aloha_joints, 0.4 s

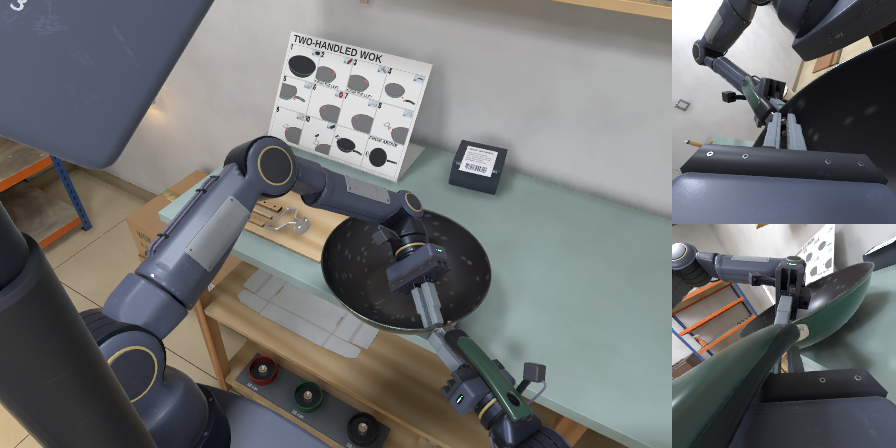R joints 67 64 39 122 65 40 28, 419 -121 68, 49 87 -1, 79 -45 -41, 7. L joints -5 75 16 60 28 90 2, 439 -97 84, -71 -64 -27, -23 59 -77, 8. Torso joints 526. Base. Camera -63 -209 746, 63 39 -67, 52 -85 0
[-0.082, 1.316, 0.271, 1.048, 0.488, 1.576, 0.032, 0.07, 1.171, 1.113, 0.684, 2.136, 1.138, 0.691, 0.492, 0.06, 0.526, 0.000, 0.000, 0.000]

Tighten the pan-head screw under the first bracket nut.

[-0.082, 1.319, 0.297, 1.057, 0.457, 1.563, -0.087, 0.06, 1.180, 1.119, 0.707, 2.151, 1.171, 0.657, 0.429, 0.04, 0.526, 0.000, 0.000, 0.000]
